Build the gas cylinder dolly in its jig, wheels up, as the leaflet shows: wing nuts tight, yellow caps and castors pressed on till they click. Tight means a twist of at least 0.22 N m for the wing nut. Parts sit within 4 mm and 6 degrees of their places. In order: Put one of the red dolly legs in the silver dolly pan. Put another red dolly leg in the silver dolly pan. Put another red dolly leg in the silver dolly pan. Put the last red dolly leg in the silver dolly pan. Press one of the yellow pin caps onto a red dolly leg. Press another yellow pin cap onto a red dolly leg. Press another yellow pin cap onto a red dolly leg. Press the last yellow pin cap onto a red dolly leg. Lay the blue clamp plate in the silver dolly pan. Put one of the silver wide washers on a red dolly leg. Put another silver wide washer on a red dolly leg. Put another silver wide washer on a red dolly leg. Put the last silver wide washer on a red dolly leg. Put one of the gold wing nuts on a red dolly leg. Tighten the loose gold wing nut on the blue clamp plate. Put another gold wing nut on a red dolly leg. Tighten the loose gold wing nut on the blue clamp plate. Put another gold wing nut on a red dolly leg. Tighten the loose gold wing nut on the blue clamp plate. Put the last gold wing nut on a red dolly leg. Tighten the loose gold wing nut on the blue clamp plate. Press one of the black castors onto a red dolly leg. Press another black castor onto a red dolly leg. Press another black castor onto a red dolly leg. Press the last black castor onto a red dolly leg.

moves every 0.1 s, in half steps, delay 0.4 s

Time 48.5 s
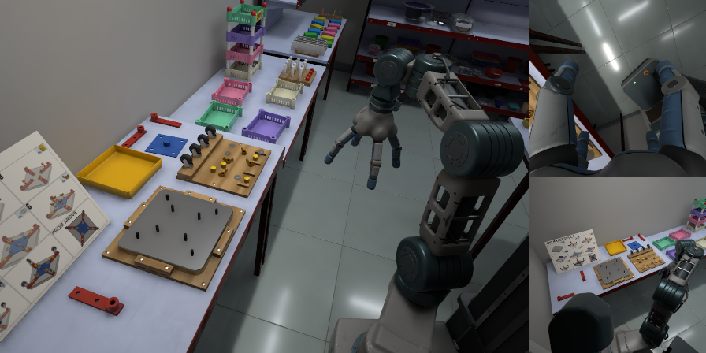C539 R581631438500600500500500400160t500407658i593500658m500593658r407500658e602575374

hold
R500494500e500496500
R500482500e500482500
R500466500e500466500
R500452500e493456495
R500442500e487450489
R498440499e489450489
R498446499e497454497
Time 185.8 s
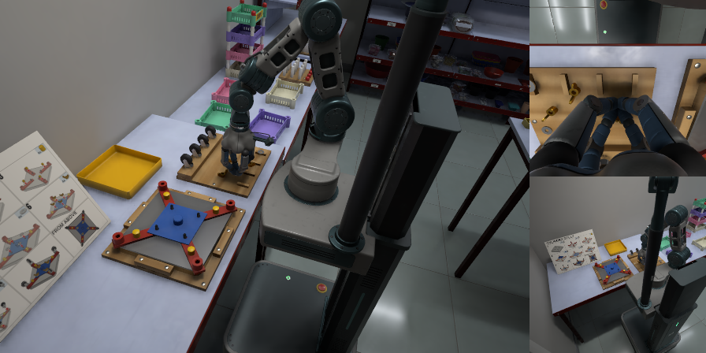C539 R496674476500600500411500454002t500490659i510500659m500511659r489500658e542554478

R448490387
R449490388
R452492393
R454492403
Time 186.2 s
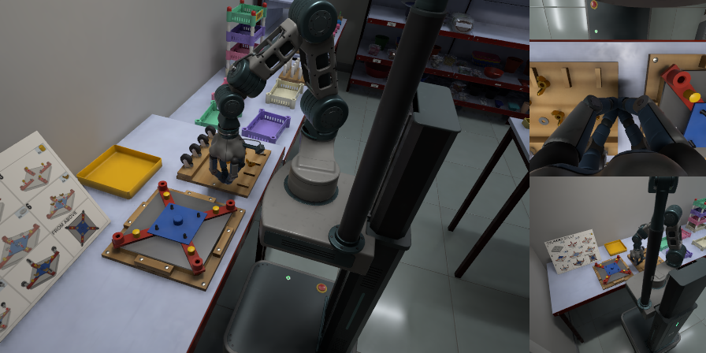C539 R487671458500600500411500454002t500490659i510500659m500511659r489500658e535554474

R463494423
R475496447
R488498476
R495498491
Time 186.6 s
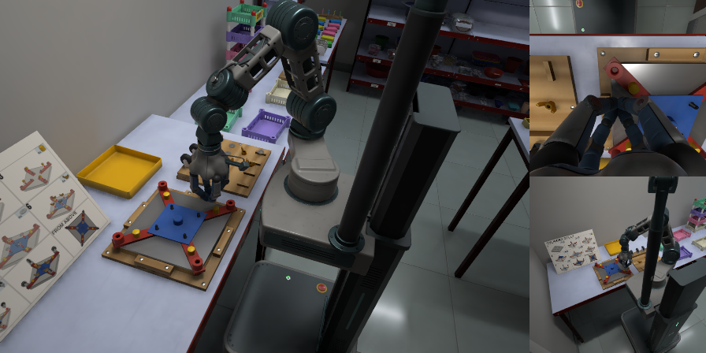C539 R477669435500600501411500454002t500490659i510500659m500511659r489500658e523557465

hold
hold
hold
hold
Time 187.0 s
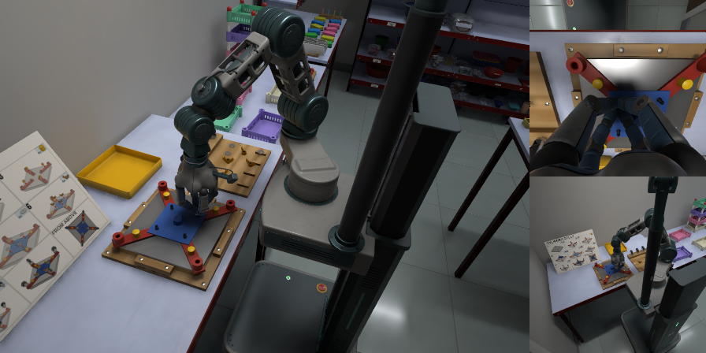C539 R472668423500600500411500454002t500490659i510500659m500511659r489500658e516559459

hold
R502500501
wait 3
Rt500535473i452500456m500454458r545500459
R499504502t500531478i458500465m500460467r540500468
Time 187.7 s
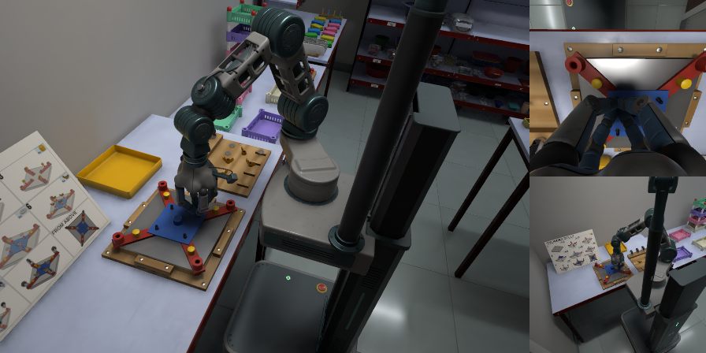C539 R472668423500600500411500454002t500490659i510500659m500511659r489500658e516559460

R500506500t500526483i464500473m500466475r533500476
R500510500t500520488i472500482m500474483r525500484
R500512500t500516491i478500486m500480488r520500488
R502512501t500515492i480500488m500482489r518500490
R500510500t500514493i481500490m500483491r516500491
R500510500t500511495i486500493m500488494r512500494
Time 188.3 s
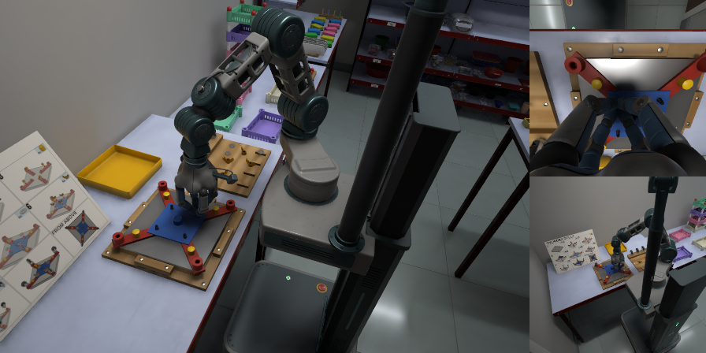C539 R472669423500600500411500454002t500490659i510500659m500511659r489500658e516559459

R500500500
hold
hold
hold
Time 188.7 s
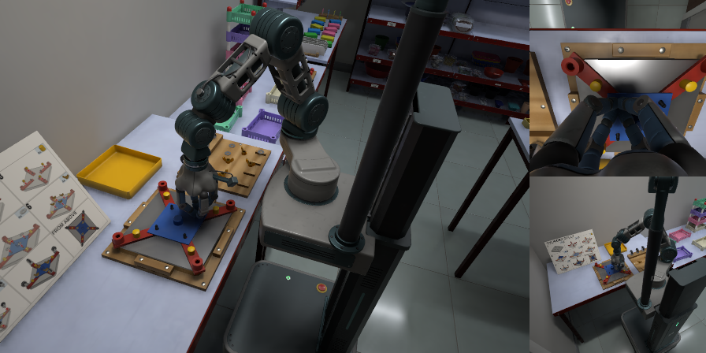C539 R472671423500600500411500454002t500490659i510500659m500511659r489500658e515560459

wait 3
R499500502t500507495i489500494m500491495r509500495
Rt500499497i499500496m500499497r500500497
Rt500491498i508500498m500507499r493500499
Rt500489499i511500498m500509499r491500499
R500498500
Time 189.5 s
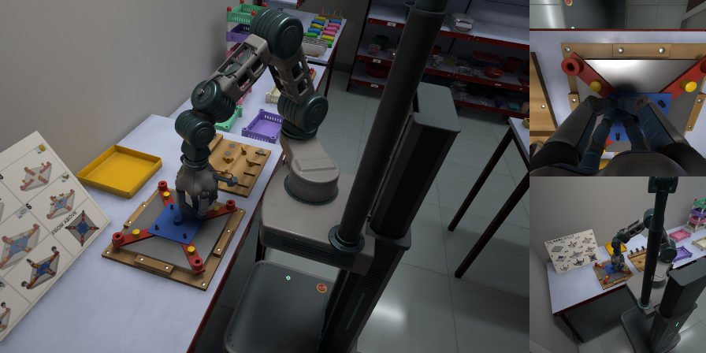C539 R472670423500600500411500454002t500491659i510500659m500511659r489500658e515560459

hold
hold
hold
hold
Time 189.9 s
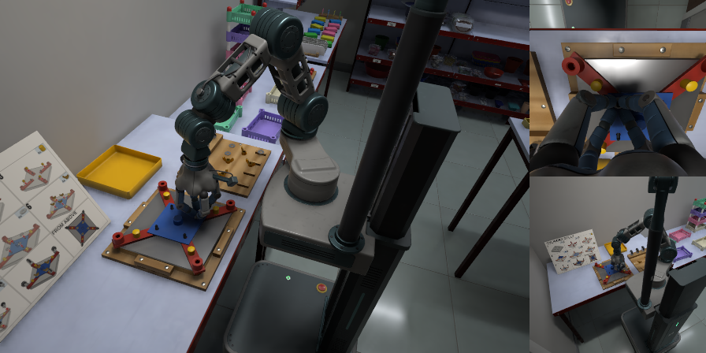C539 R472670423500600500411500454017t500482657i517500657m500517657r483500657e515560459

R500498500
R500484500
R500466500
R502464518
R507476542
R513490576
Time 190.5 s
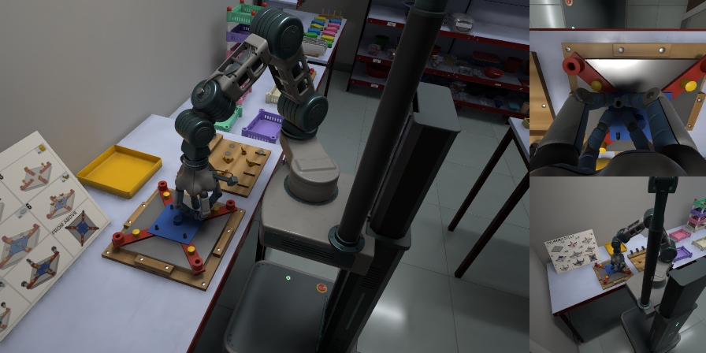C539 R472670423500600500411500454022t500479657i521500657m500520657r480500657e515560459

R518500602
R520506619
R520510624
R522510625
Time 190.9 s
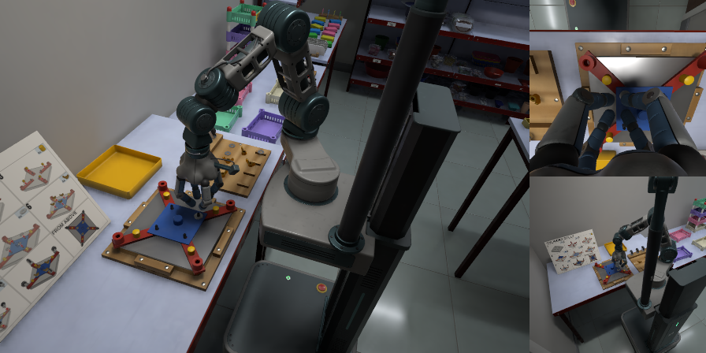C539 R473664429500600500411500454022t500479657i521500657m500521657r480500657e519557463

R522510625
R522510625
R520508624
R520508624
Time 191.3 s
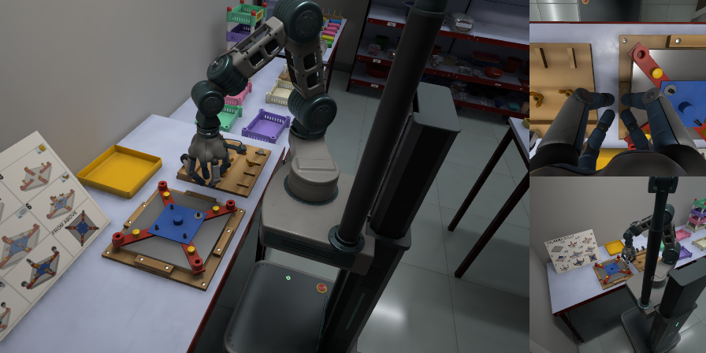C539 R476665453500600499411500454022t500479657i521500657m500521657r480500657e528554472

R520510624e519510529
R521510622
R521508616
R515506594
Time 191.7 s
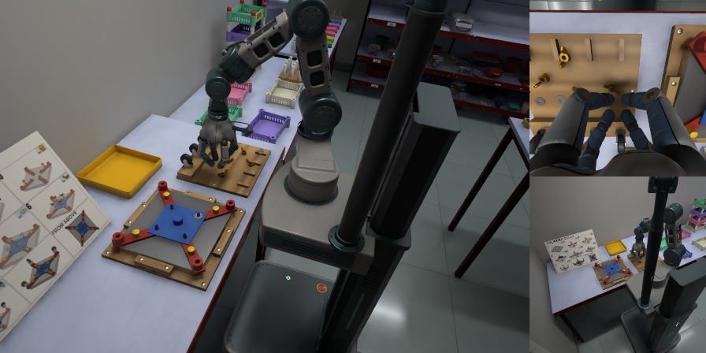C539 R481667479500600499411500454022t500479657i521500657m500521657r480500657e534553480

R511506566
R507502537
hold
R499500502
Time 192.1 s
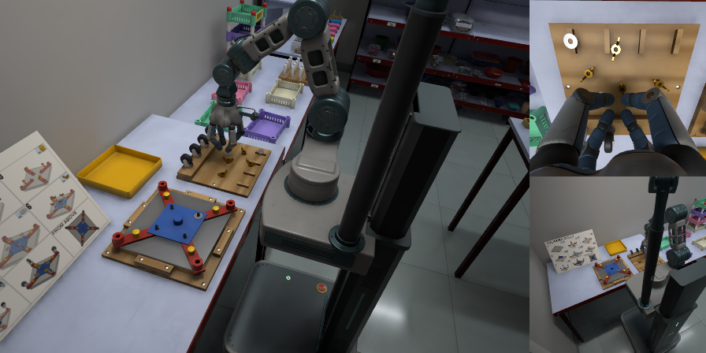C539 R485669504500600499411500454022t500479657i521500657m500521657r480500657e536555487

hold
hold
hold
hold
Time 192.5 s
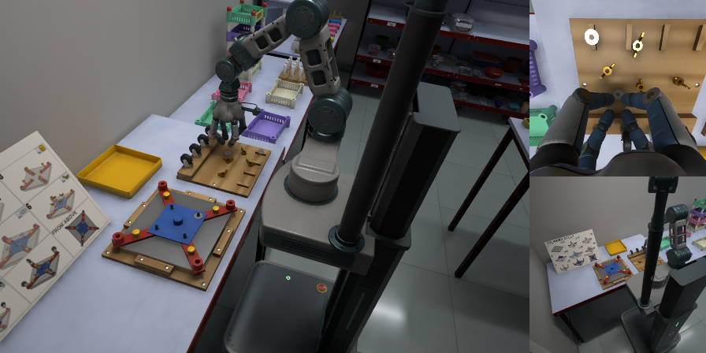C539 R486669511500600500411500454022t500479657i521500657m500521657r480500657e536556490

hold
R498500499
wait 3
R501514498
R501530498
